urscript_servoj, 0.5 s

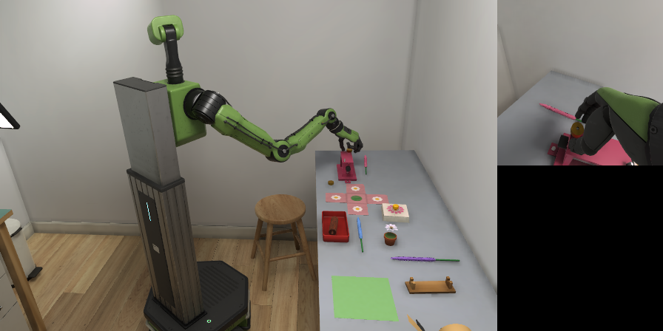R joints 40 23 71 -77 55, 678 -401 104, 25 16 -95, 52 -86 0, 39, tips 15 20 124, 24 74 126, 6 73 125, -10 41 66. Torso joints 681. Base. Camera -822 -1332 872, 61 66 -43, 71 -70 -6
servoj([0.6974, 0.4031, 1.2442, -1.3412, 0.9641])
rq_move(152)
set_thumb([0.015, 0.020, 0.124])
set_index([0.024, 0.074, 0.126])
set_middle([0.006, 0.073, 0.125])
set_ring([-0.010, 0.041, 0.066])
set_torso([0.681])
set_base([0.000, 0.000, 0.0000])

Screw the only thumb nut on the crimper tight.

servoj([0.8037, 0.3728, 1.1030, -1.3474, 0.3938])
rq_move(153)
set_thumb([0.015, 0.019, 0.124])
set_index([0.024, 0.074, 0.125])
set_base([0.000, 0.000, 0.0002])
